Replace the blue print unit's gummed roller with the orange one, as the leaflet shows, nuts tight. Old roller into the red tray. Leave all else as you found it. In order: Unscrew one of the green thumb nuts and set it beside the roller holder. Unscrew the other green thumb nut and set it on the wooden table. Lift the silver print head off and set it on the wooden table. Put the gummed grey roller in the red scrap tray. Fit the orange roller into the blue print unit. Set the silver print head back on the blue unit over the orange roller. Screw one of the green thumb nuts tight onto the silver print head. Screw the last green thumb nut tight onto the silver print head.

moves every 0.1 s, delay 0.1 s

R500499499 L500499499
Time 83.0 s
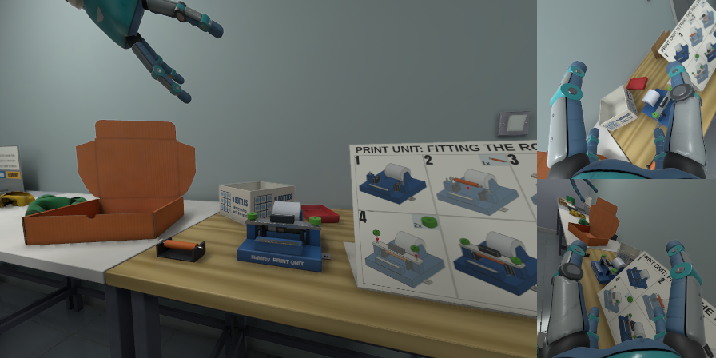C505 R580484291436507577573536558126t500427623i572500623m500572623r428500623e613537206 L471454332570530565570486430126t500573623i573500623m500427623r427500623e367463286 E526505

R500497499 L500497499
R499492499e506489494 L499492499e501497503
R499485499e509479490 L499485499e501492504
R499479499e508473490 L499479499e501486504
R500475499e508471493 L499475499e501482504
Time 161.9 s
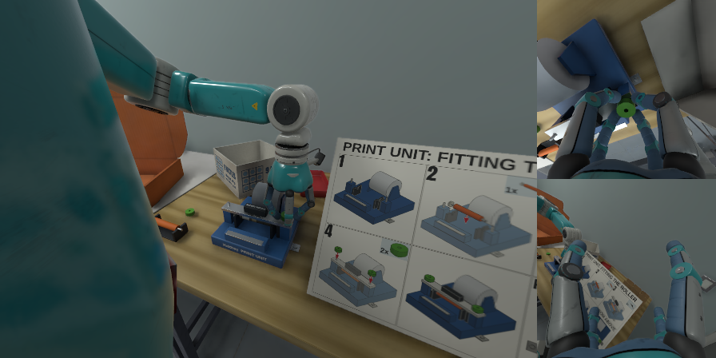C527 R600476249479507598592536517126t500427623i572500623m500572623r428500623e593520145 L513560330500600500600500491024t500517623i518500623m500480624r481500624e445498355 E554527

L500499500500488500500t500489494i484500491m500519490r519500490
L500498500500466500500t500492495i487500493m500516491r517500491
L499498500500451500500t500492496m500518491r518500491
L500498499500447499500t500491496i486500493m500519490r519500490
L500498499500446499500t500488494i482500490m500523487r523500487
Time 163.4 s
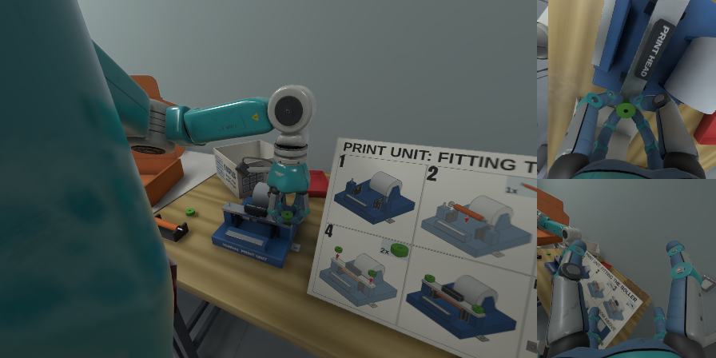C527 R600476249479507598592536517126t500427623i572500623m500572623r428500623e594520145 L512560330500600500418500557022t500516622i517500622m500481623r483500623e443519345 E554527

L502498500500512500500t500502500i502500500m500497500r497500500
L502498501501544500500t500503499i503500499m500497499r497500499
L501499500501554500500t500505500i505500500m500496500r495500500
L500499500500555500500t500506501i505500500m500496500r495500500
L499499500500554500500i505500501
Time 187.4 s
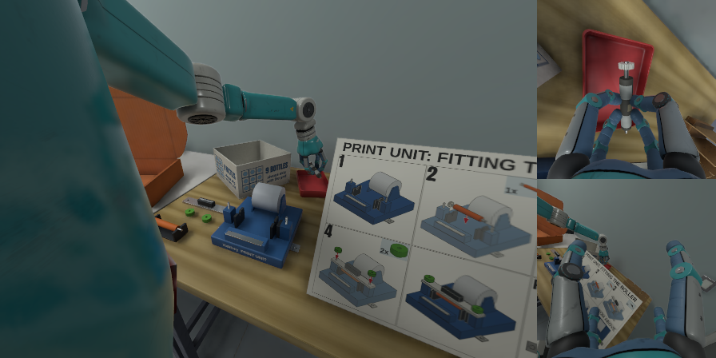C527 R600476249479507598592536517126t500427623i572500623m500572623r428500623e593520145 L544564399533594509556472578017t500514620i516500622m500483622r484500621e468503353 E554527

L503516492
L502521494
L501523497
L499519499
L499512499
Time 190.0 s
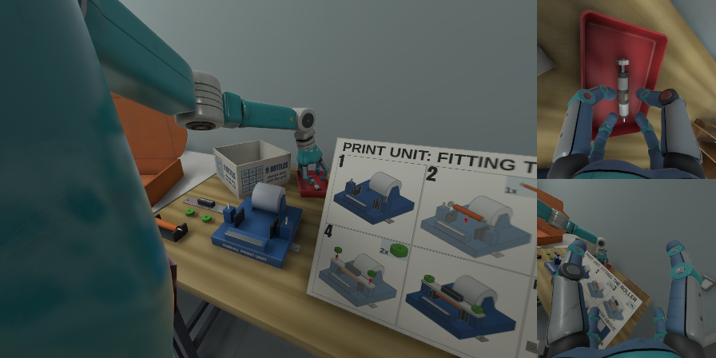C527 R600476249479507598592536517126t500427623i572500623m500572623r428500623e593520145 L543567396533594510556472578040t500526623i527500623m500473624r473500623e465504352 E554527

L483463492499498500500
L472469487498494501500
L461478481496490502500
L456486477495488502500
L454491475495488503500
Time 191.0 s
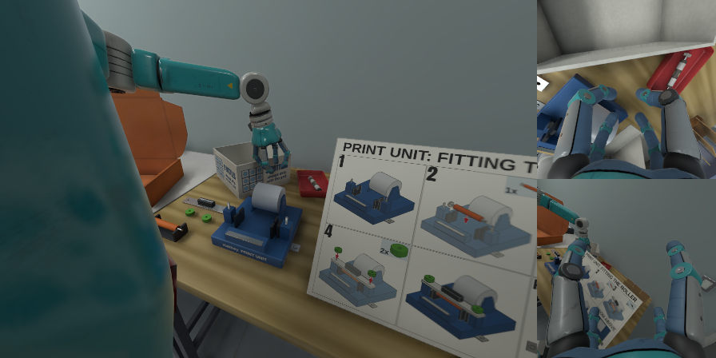C527 R600476249479507598592536517126t500427623i572500623m500572623r428500623e593520145 L501551375522597508524487596040t500526623i527500623m500473623r473500623e421485352 E554527

L453497475496487503500
L452499476496487504500
L453500476497487504500
L454501476497487503500
L454502475497487503500
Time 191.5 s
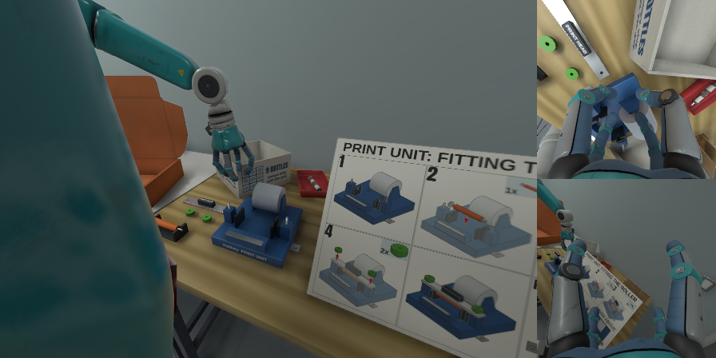C527 R600476249479507598592536517126t500427623i572500623m500572623r428500623e593520145 L476551362514599507500493600040t500526623i527500623m500473623r473500623e410457345 E554527

L453502475498487504500
L453502476498487503500
L452503477498487503500
L452503476498487503500
L454504477498488503500
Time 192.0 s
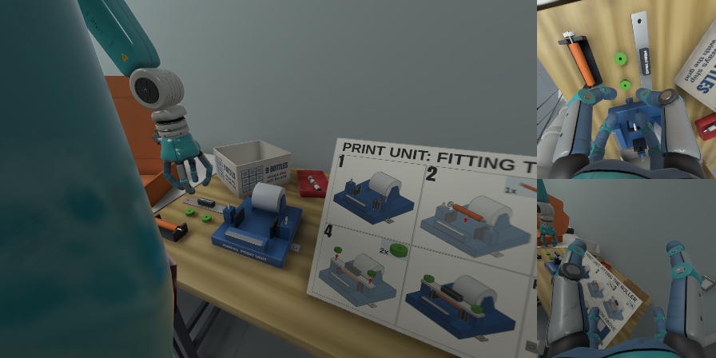C527 R600476249479507598592536517126t500427623i572500623m500572623r428500623e593520145 L450553349507600506476496597040t500526623i527500623m500473623r473500623e420432339 E554527

L456506477498488503500
L465511482499490503500
L477518489500494502500
L489521495500497501500
L496519498
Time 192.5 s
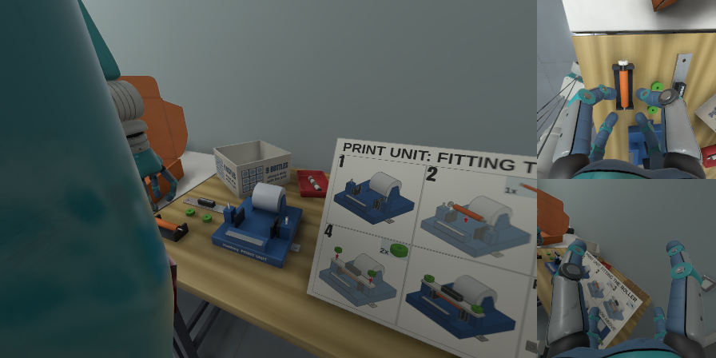C527 R600476249479507598592536517126t500427623i572500623m500572623r428500623e593520145 L435561341502600505462496593040t500526623i527500623m500473623r473500623e413437338 E554527

L499512500
hold
L500500500
hold
hold
L504506498500499500500
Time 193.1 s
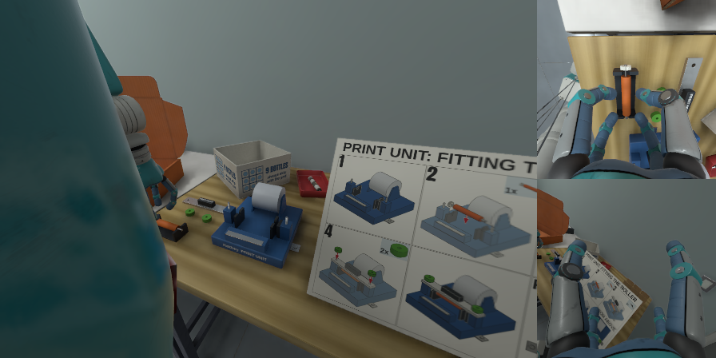C527 R600476249479507598592536517126t500427623i572500623m500572623r428500623e593520145 L434564341502600505462496592040t500526623i527500623m500473623r473500623e411441339 E554527

L507513497
L507517498500499500500
L505519500t500495500i497500500m500504500r503500500
L503517500500499500500t500488500i489500500m500512500r511500500
L501514500t500493500i489500500r511500500
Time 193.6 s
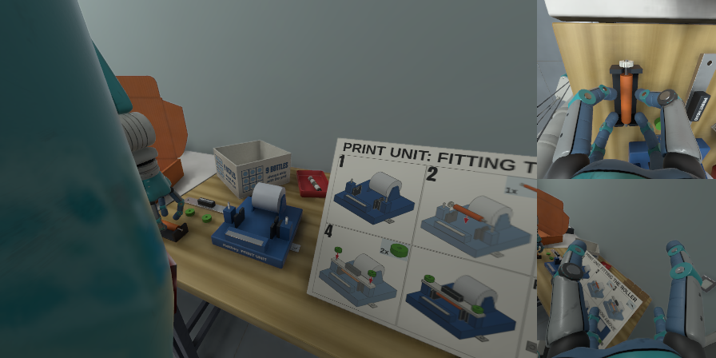C527 R600476249479507598592536517126t500427623i572500623m500572623r428500623e593520145 L437573341502600505460497592031t500521624i523500623m500477624r476500623e408453343 E554527

L500507500t500494500i495500500m500506500r505500500
Lt500499499i501500500m500500499r502500500
Lt500486493i483500491m500519490r516500491
Lt500476485i468500479m500533478r531500479
Lt500471480i462500470m500539469r536500471
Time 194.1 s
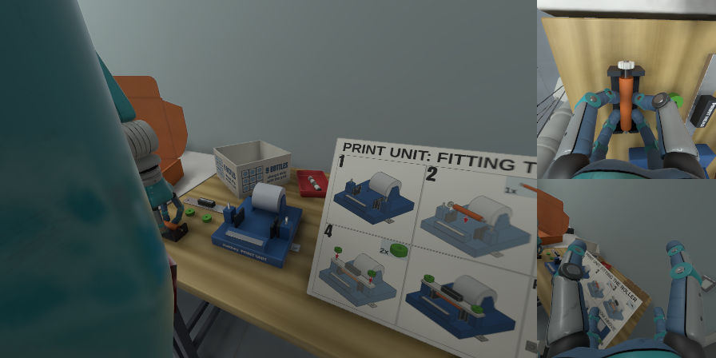C527 R600476249479507598592536517126t500427623i572500623m500572623r428500623e593520145 L437575341502600505460496592020t500516623i518500622m500482623r484500622e408455343 E554527

Lt500471479i462500469m500539467r536500470
hold
Lt500472480i463500470m500538468r535500471
L500498500r535500472
L500491500
L500483500t500474482i465500473m500536472r533500475
L500478499t500480488i472500482m500529481r526500483
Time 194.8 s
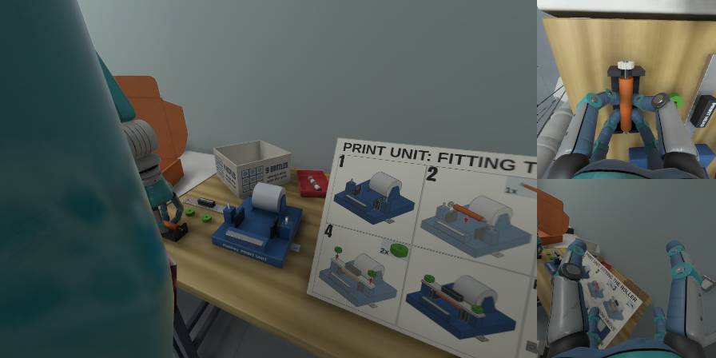C527 R600476249479507598592536517126t500427623i572500623m500572623r428500623e593520145 L437573341502600505460496592019t500515622i517500622m500483622r484500622e409451342 E554527

L501476499
L506474500
L514472502m501530480
L528474504
L540478505501500500500
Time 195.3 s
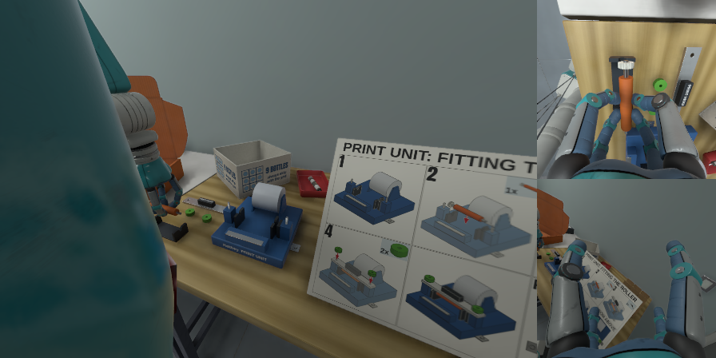C527 R600476249479507598592536517126t500427623i572500623m500572623r428500623e593520145 L442560341502600505460496592019t500516622i517500622m500483623r484500622e412439339 E554527

L548484505
L552487503501500499500
L552489500
L552491496501500499500
L552493492502500499500
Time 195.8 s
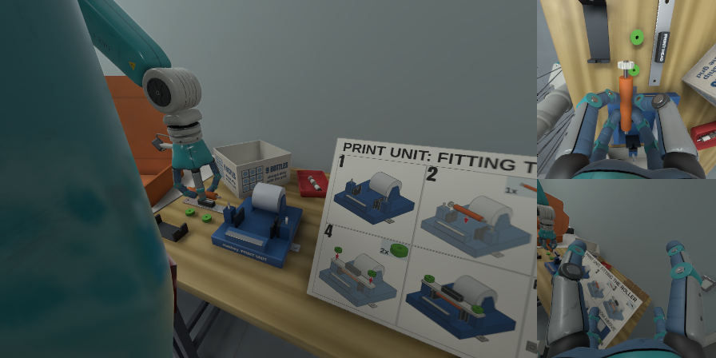C527 R600476249479507598592536517126t500427623i572500623m500572623r428500623e593520145 L469552343503600506460495592019t500516622i517500622m500483623r484500622e412456346 E554527

L551495489m501529481
L546498488
L539503488501500500500
L525511492
L512518495501500499500
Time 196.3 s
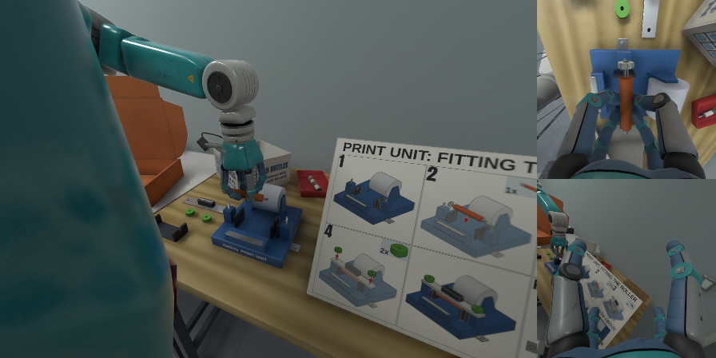C527 R600476249479507598592536517126t500427623i572500623m500572623r428500623e593520145 L493553337503600508461494592019t500516622i517500622m500483623r484500622e424486354 E554527

L503519498m501529481r526500484
L500516499m501529481
L499509500m501529481
Lm501529481
Lm501529481
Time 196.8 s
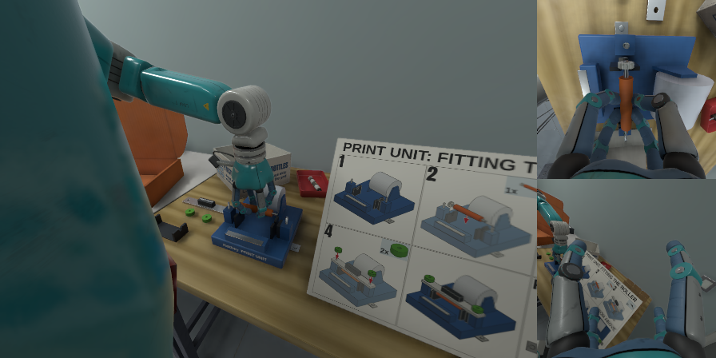C527 R600476249479507598592536517126t500427623i572500623m500572623r428500623e593520145 L495561336504600509461493592019t500516622i517500622m500483623r484500622e425491353 E554527

Lm501529481
Lm502529481
Lm502529481
Lm502529481
L499503500m502529482
L499508500m502529482
L500510499m502529481r525500484
L500510500i472500482m502529481
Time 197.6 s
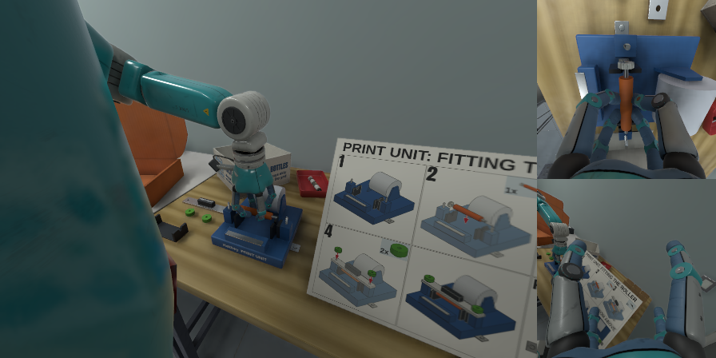C527 R600476249479507598592536517126t500427623i572500623m500572623r428500623e593520145 L495564336504600509461493592019t500516622i517500622m500483623r484500622e426493352 E554527

L499510500m502529481
L499509499m502529481
Lm502529481
Lt500479487i471500480m502531479r527500482
L500500500t500476484i468500476m502534475r530500478
Lt500474482i465500473m502536472r533500475
Lt500478487i470500480m501531479r528500481
Lt500492496i489500495m501512495r510500495
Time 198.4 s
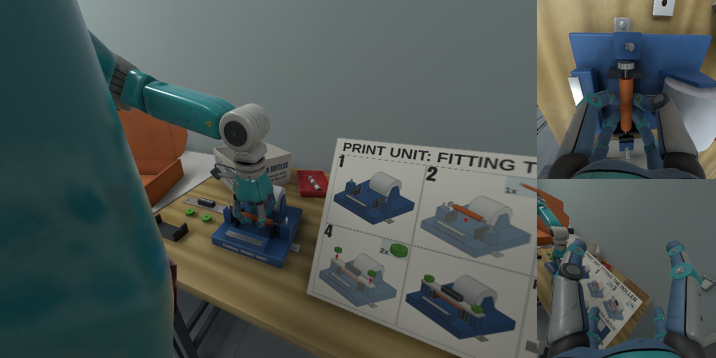C527 R600476249479507598592536517126t500427623i572500623m500572623r428500623e593520145 L495567336504600509461493592019t500516622i517500622m500483623r484500622e426495352 E554527

Lt500501500i501500500m500499500r499500500
Lt500502500i502500500m500498500r498500500
Lt500503500i503500500m500497500r497500500
hold
Lt500502500m500498500r498500500
Li501500500
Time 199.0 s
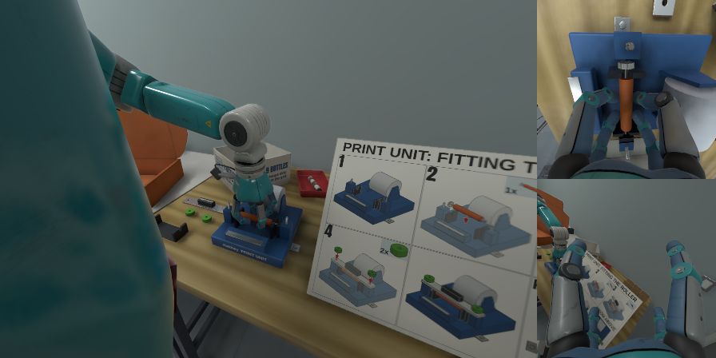C527 R600476249479507598592536517126t500427623i572500623m500572623r428500623e593520145 L495567336504600509461493592027t500520623i521500622m500479623r480500622e426496352 E554527

Lt500504500i504500500m500496500r496500500
L499498500t500504500r496500501
L499496500t500504500r496500501
L500489499
L500481500
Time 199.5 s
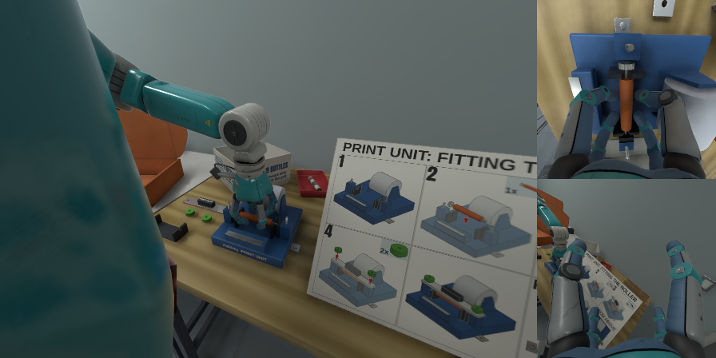C527 R600476249479507598592536517126t500427623i572500623m500572623r428500623e593520145 L495566336504600509461493592036t500525623i525500623m500475623r476500623e426494352 E554527

L498473501
L495469503t500502500i502500500m500498500r498500500
L488473509499501501500
L479482516498501501500
L469492523498500501500
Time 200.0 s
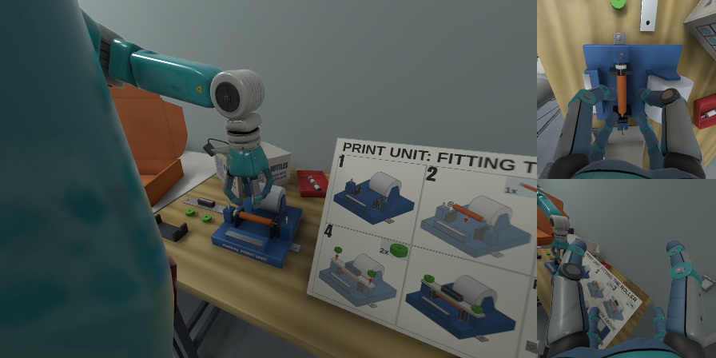C527 R600476249479507598592536517126t500427623i572500623m500572623r428500623e593520145 L490553340503600508461494592040t500527623i526500623m500474623r474500623e420481352 E554527

L462497528498500501500
L460501530497500501500
L460503531497500501500
L460505531498500501500
L460507531498500501500
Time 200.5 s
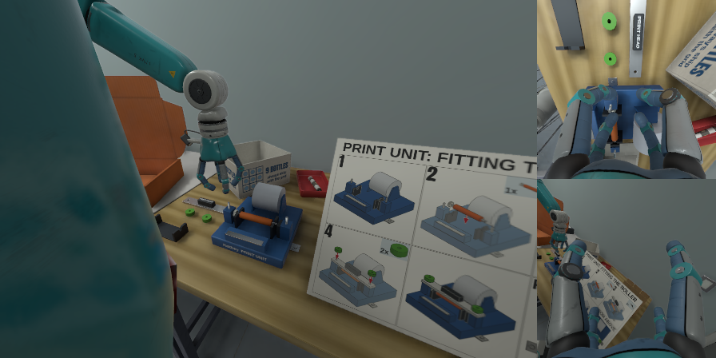C527 R600476249479507598592536517126t500427623i572500623m500572623r428500623e593520145 L469554357501600503461498592040t500527623i527500623m500473623r474500623e411457346 E554527

L464510528498500501500
L468514525498500501500
L478519517
L488522508
L495520502
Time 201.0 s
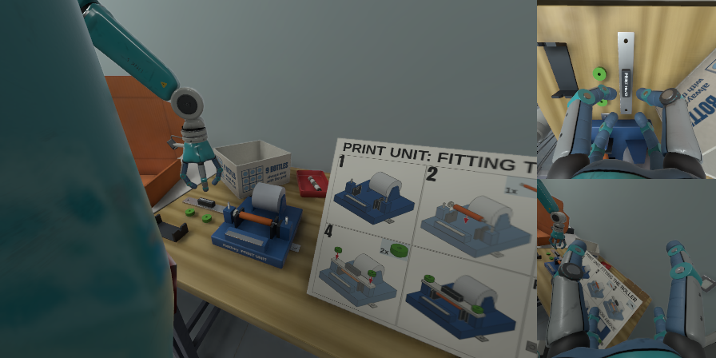C527 R600476249479507598592536517126t500427623i572500623m500572623r428500623e593520145 L455563367500600500461500592040t500527623i527500623m500473623r474500623e410457345 E554527

L498515500
L500508500
hold
L500499500500500500500
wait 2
L500504499
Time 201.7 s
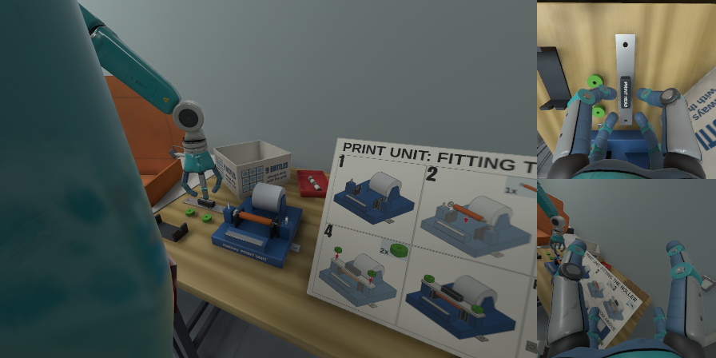C527 R600476249479507598592536517126t500427623i572500623m500572623r428500623e593520145 L455568368500600500461500592040t500527623i527500623m500473623r474500623e409462346 E554527

L499510499
L498514500
L498514501500499500500t500497500i497500500m500504500r504500500
L499513500t500489500i489500500m500511500r510500500
L499510500t500492497i488500496m500513495r513500495
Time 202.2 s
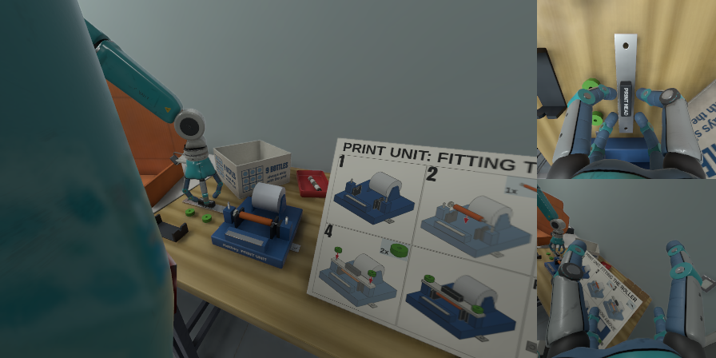C527 R600476249479507598592536517126t500427623i572500623m500572623r428500623e593520145 L454574368500600500460500592037t500525623i525500623m500475623r476500623e409469346 E554527

Lt500499500i499500500m500503500r502500500
Lt500495499i493500498m500508497r507500498
Lt500481491i475500486m500526485r526500485
Lt500470479i461500468m500540467r540500467
Lt500469475i459500462m500542460r541500460
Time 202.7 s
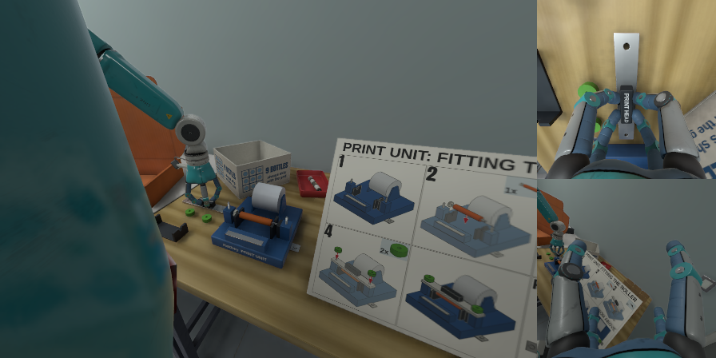C527 R600476249479507598592536517126t500427623i572500623m500572623r428500623e593520145 L454576368500600500460500592021t500517622i517500621m500483622r483500622e409470346 E554527

Lt500470476
Lt500471477
hold
hold
L500492499
L500484499
